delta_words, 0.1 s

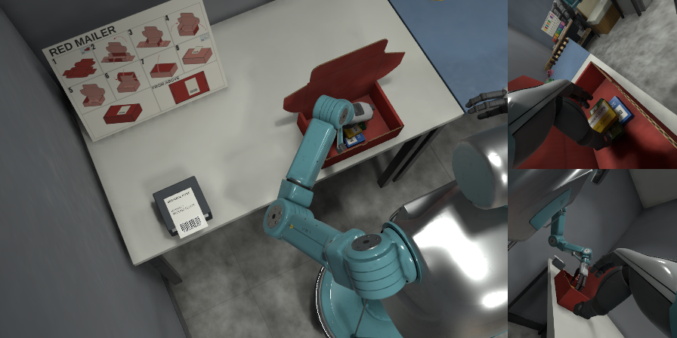R 587 1204 596, -76 64 -11, -64 -77 -10, 68, tips 15 5 124, 21 88 125, 4 88 125. L 270 1284 601, -7 98 16, -91 0 -42, 76, tips 15 -5 124, 21 -102 125, 4 -89 126. Base. Camera 2122, 0 94 34, 100 0 0

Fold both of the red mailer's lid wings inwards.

R right 0 open 1t500499500i500500500m500500500 L left 1 up 39 close 2t500501500i500504500m500499500 B500500500
